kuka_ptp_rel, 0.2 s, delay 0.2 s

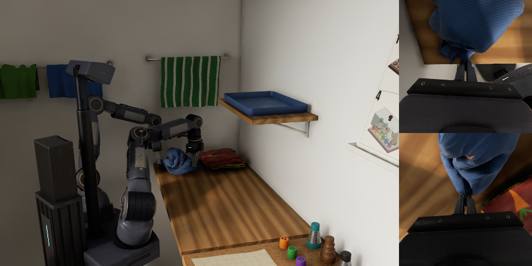R joints 122 -73 91 61 -125 -94 62, 548 -8 63, 2 0 -100, 92 38 2, 5. L joints -26 19 -15 97 -15 65 -21, 455 170 57, 7 -4 -100, -61 -79 -1, 4. Torso joints 359. Base. Camera -683 -1294 729, 67 69 -27, 71 -70 -1

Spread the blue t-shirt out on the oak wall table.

R: PTP_REL {A1 -4.70, A2 2.13, A3 -3.86, A4 5.62, A5 -1.56, A6 1.21, A7 -1.21}
R: GRIP(0.0)
L: PTP_REL {A1 -1.11, A2 -2.61, A3 1.52, A4 -0.29, A5 -0.32, A6 1.53, A7 -2.69}
L: GRIP(1.6)
